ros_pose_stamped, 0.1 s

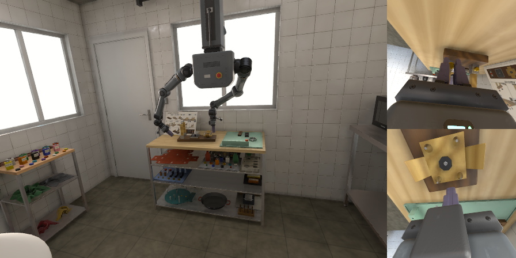R 300 99 92, 0 -1 -100, 99 14 0, 0. L 186 536 74, 9 -71 -70, 99 12 0, 15. Base. Camera -1673 -372 655, 91 32 -25, 32 -95 -7
right_pose: {position: {x: 0.2995, y: 0.0989, z: 0.0920}, orientation: {x: 0.658, y: 0.753, z: -0.004, w: 0.002}}
right_gripper: {position: 0.0000}
left_pose: {position: {x: 0.1862, y: 0.5358, z: 0.0743}, orientation: {x: 0.611, y: 0.691, z: -0.255, w: 0.289}}
left_gripper: {position: 0.0151}
base: {forward: 0.0000, left: 0.0000, turn_left: 0.000}

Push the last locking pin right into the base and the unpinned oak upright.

right_pose: {position: {x: 0.2997, y: 0.0986, z: 0.0570}, orientation: {x: 0.657, y: 0.754, z: -0.001, w: 0.002}}
left_pose: {position: {x: 0.1893, y: 0.5184, z: 0.0550}, orientation: {x: 0.608, y: 0.696, z: -0.251, w: 0.289}}
left_gripper: {position: 0.0000}
base: {forward: -0.0001, left: 0.0002, turn_left: 0.000}
